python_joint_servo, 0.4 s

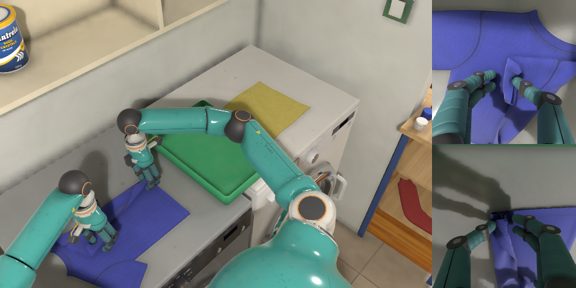R joints 118 48 -68 76 96 -101 -126, 583 -101 28, -7 0 -100, -100 -2 7, 28, tips 0 -23 146, 12 22 147, -12 22 147. L joints 119 59 -71 99 -79 96 91, 511 119 26, -5 0 -100, 92 40 -5, 28, tips 0 23 146, 12 -22 147, -12 -22 147. Torso joints 335. Base. Camera -121 309 1003, 48 -49 -72, -72 -69 -1
right.servo_j([2.067, 0.836, -1.184, 1.328, 1.676, -1.762, -2.191])
right.gripper.move(0.028)
right.move_thumb(0.000, -0.023, 0.146)
right.move_index(0.012, 0.022, 0.147)
right.move_middle(-0.012, 0.022, 0.147)
left.servo_j([2.075, 1.035, -1.243, 1.730, -1.370, 1.670, 1.586])
left.gripper.move(0.028)
left.move_thumb(0.000, 0.023, 0.146)
left.move_index(0.012, -0.022, 0.147)
left.move_middle(-0.012, -0.022, 0.147)
torso.move(0.335)
base.move(0.000, 0.000, 0.000)

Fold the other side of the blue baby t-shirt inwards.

right.servo_j([2.045, 0.876, -1.169, 1.434, 1.691, -1.759, -2.128])
left.servo_j([2.084, 1.046, -1.259, 1.793, -1.355, 1.648, 1.637])
left.move_middle(-0.012, -0.021, 0.147)
torso.move(0.337)
